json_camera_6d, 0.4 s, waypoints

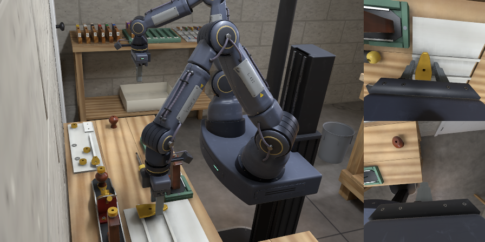R -181 -180 1554, -6 88 47, -30 -46 83, 0. L -72 241 1060, -5 88 47, 30 46 -84, 48. Base. Camera 1612, 6 -88 -47
{"right": {"position": [-0.181, -0.180, 1.554], "rotation": [-0.951, 0.093, -0.295, -0.304, -0.462, 0.833], "gripper": 0.000}, "left": {"position": [-0.072, 0.241, 1.060], "rotation": [0.954, -0.097, 0.284, 0.296, 0.461, -0.836], "gripper": 0.048}, "base": [0.000, 0.000, 0.000]}

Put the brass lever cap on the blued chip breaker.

{"right": {"position": [-0.180, -0.180, 1.554], "rotation": [-0.951, 0.093, -0.295, -0.304, -0.462, 0.833], "gripper": 0.000}, "left": {"position": [-0.072, 0.249, 1.064], "rotation": [0.954, -0.095, 0.285, 0.296, 0.461, -0.836], "gripper": 0.048}, "base": [0.000, 0.000, 0.000]}
